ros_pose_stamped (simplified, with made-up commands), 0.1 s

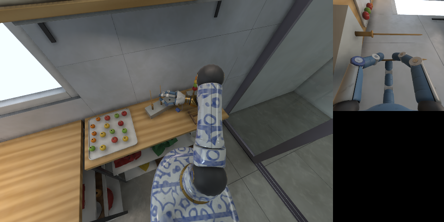R 543 122 123, 26 97 4, 46 -16 87, 14, tips 0 -20 146, 16 9 147, -5 4 145. Base. Camera 12 144 697, 58 -6 -81, -10 -99 0
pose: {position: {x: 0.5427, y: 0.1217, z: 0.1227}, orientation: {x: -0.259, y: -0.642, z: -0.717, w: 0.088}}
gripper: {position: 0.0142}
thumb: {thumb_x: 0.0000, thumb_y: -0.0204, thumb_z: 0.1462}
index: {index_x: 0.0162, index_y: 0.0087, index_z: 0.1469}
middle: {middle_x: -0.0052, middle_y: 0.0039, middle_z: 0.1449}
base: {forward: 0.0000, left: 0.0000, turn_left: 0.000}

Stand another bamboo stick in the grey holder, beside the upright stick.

pose: {position: {x: 0.5428, y: 0.1216, z: 0.1224}, orientation: {x: -0.259, y: -0.642, z: -0.716, w: 0.088}}
gripper: {position: 0.0176}
thumb: {thumb_x: 0.0000, thumb_y: -0.0241, thumb_z: 0.1468}
index: {index_x: 0.0184, index_y: 0.0114, index_z: 0.1460}
middle: {middle_x: -0.0069, middle_y: 0.0030, middle_z: 0.1456}
base: {forward: -0.0001, left: 0.0001, turn_left: 0.000}
